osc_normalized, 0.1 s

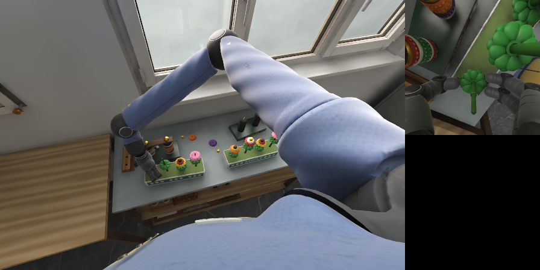R 531 148 828, 0 1 -100, -91 -42 0, 47, tips 0 -35 158, 15 34 160, -15 34 160. Base. Head -15 55. Camera 127 -21 1653, 55 -15 -82, -26 -97 0

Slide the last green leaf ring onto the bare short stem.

[0.000, 0.000, 0.000, 0.000, 0.000, 0.000, 0.42, 0.000, 0.000, 0.000, 0.000, 0.000, 0.000, 0.000, 0.000, 0.000, 0.000, 0.000, 0.000, 0.000, 0.000]
